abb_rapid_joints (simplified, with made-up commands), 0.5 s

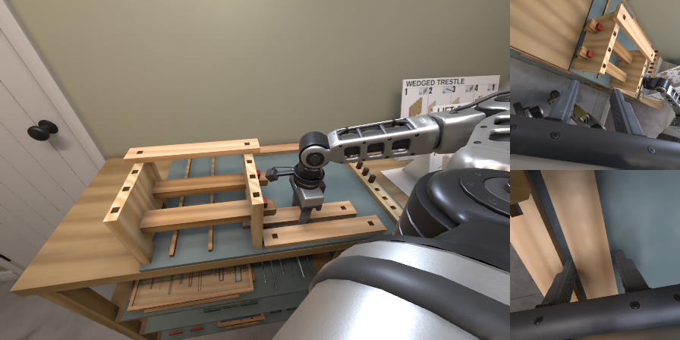R joints 81 95 -104 131 75 -73 -17, 270 -366 29, 0 0 -100, 83 -56 0, 53. L joints 97 61 -70 103 -57 77 -149, 436 162 326, 13 -68 -72, -33 -72 62, 44. Torso joints 457. Base. Camera 104 -56 460, 57 -51 -64, -66 -75 0
T_ROB_R: MoveAbsJ [81.0,95.0,-103.5,131.1,75.3,-72.7,-17.5], v10, fine, tool0;
T_ROB_R: g_MoveTo 52.6;
T_ROB_L: MoveAbsJ [96.9,60.8,-70.5,102.9,-56.7,77.0,-149.1], v10, fine, tool0;
T_ROB_L: g_MoveTo 43.9;
Set_torso [457.4];
Set_base [0.0,0.0,0.0];

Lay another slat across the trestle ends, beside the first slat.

T_ROB_R: MoveAbsJ [81.1,95.2,-103.2,131.3,75.5,-73.1,-17.5], v10, fine, tool0;
T_ROB_R: g_MoveTo 33.6;
